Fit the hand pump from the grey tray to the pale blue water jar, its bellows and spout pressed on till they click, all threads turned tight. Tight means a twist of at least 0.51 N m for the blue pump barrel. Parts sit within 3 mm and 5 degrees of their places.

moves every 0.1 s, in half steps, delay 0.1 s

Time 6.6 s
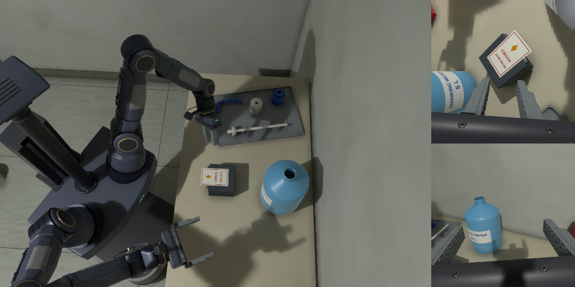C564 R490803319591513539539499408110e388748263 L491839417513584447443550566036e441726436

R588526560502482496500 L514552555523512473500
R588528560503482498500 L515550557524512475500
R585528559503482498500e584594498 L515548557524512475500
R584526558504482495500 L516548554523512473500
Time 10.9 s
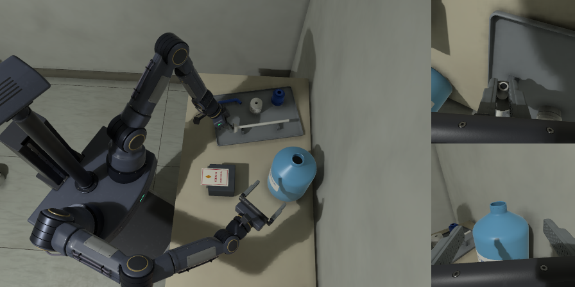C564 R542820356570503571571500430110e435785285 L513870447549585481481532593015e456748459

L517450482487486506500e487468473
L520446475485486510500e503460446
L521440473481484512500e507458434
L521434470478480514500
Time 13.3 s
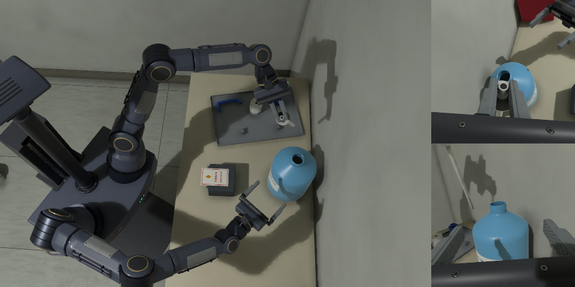C564 R542820356570503571571500430110e435785285 L553775404537566435408534482015e454729429

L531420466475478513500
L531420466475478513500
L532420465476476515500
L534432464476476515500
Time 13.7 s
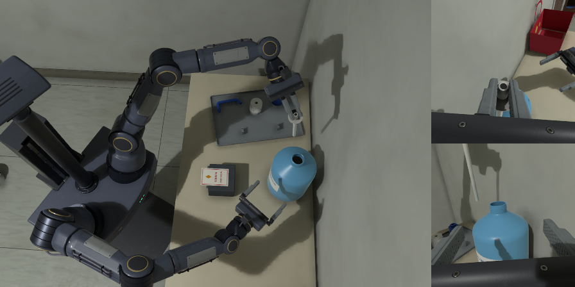C564 R542820356570503571571500429110e435785285 L562756396542557430410516459015e459732426

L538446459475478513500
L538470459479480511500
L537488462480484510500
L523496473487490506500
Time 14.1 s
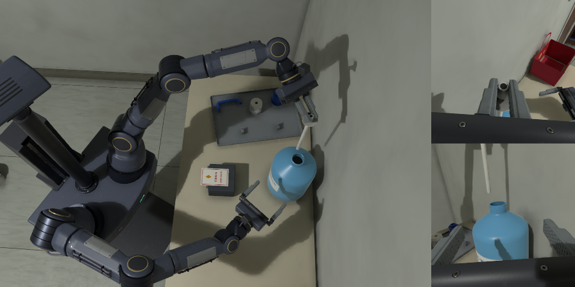C564 R542820356570503571571500429110e435785285 L570750388547551428415501447015e466736423

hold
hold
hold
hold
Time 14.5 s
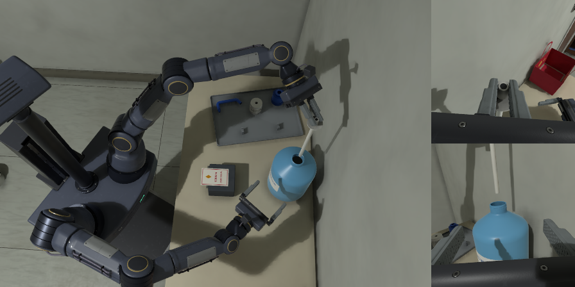C564 R542820356570503571571500430110e435785285 L571750387548550428416500445015e466736422

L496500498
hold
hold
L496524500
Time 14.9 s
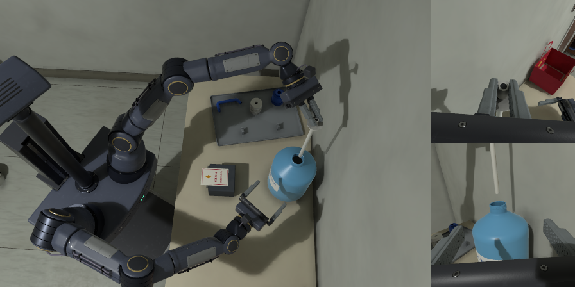C564 R542820356570503571571500430110e435785285 L571751387548550428416500445015e466736422

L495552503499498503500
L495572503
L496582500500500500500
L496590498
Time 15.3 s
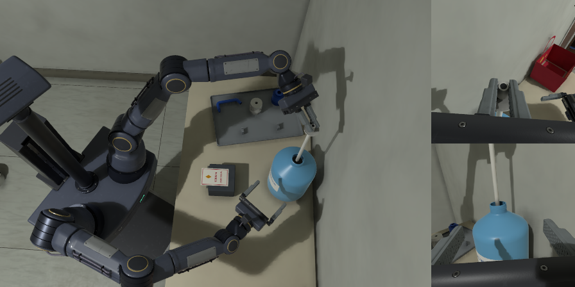C564 R542820356570503571571500430110e435785285 L571766387547550428417499445015e464735424

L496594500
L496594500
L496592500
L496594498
